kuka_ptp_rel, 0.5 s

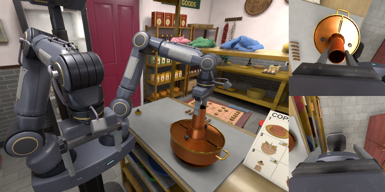R joints 91 -42 99 92 22 84 6, 375 -39 1172, 0 0 -100, 0 -100 0, 110. L joints 51 5 26 90 -21 78 -17, 360 453 1133, 0 0 -100, 10 -100 0, 53. Torso joints 563. Base. Camera 664 -105 1458, -73 56 -40, 61 79 -1

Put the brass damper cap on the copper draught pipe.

R: PTP_REL {A1 0.07, A2 -0.06, A3 0.06, A4 -0.08, A5 0.04, A6 0.03, A7 0.01}
L: PTP_REL {A1 -0.01, A2 -0.01, A3 -0.02, A4 0.11, A5 -0.16, A6 -0.22, A7 0.06}
L: GRIP(71.6)
